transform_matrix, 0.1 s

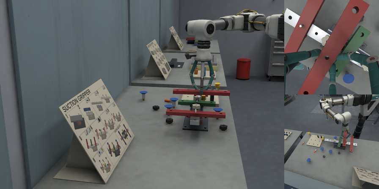R 309 -427 184, 2 3 -100, -41 -91 -3, 30, tips 0 -33 199, 12 10 196, -12 10 196. Base. Camera 969 981 603, -25 -93 -27, -97 26 0
matrix: 0.912 -0.410 0.021 0.309 -0.411 -0.911 0.026 -0.427 0.008 -0.032 -0.999 0.184; gripper: 0.030; thumb: 0.000 -0.033 0.199; index: 0.012 0.010 0.196; middle: -0.012 0.010 0.196
base: 0.000 0.000 0.000

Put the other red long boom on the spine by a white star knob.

matrix: 0.908 -0.418 0.020 0.278 -0.419 -0.908 0.027 -0.492 0.007 -0.033 -0.999 0.187; gripper: 0.014; thumb: 0.000 -0.003 0.190; index: 0.013 -0.010 0.192; middle: -0.013 -0.010 0.192
